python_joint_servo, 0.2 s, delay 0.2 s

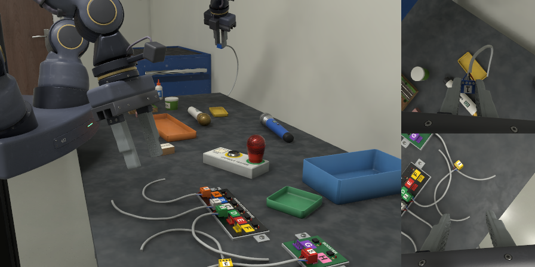R joints 40 22 34 116 118 -38 53, 456 -325 184, 31 -10 -94, -31 -95 0, 51. L joints 35 28 4 68 132 -64 44, 451 636 293, -2 48 -88, 88 -41 -24, 20. Torso joints 573. Base. Camera 655 -907 399, -17 94 -28, 98 18 -1
right.servo_j([0.704, 0.382, 0.593, 2.018, 2.057, -0.658, 0.917])
right.gripper.move(0.051)
left.servo_j([0.618, 0.481, 0.076, 1.192, 2.298, -1.113, 0.773])
left.gripper.move(0.020)
torso.move(0.573)
base.move(0.000, 0.000, 0.000)

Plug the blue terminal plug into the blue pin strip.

right.servo_j([0.703, 0.380, 0.593, 2.020, 2.056, -0.658, 0.919])
left.servo_j([0.620, 0.480, 0.076, 1.192, 2.299, -1.112, 0.772])
left.gripper.move(0.009)
base.move(0.026, -0.068, 0.001)
